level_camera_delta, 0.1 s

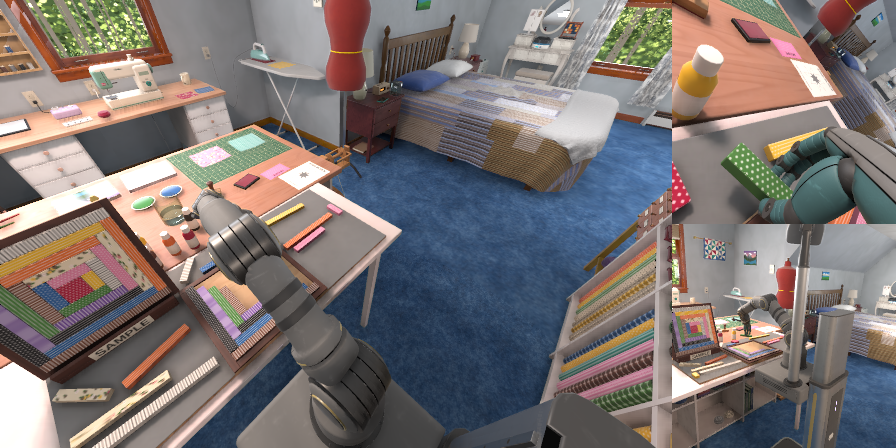R -293 599 580, -2 100 -6, 35 6 93, 18, tips 13 24 104, 20 55 105, 6 55 105. Base. Camera 670, 0 70 72, 100 0 0

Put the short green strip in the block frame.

R514496467493478502485t501509497i499495499m500496498 B500500500
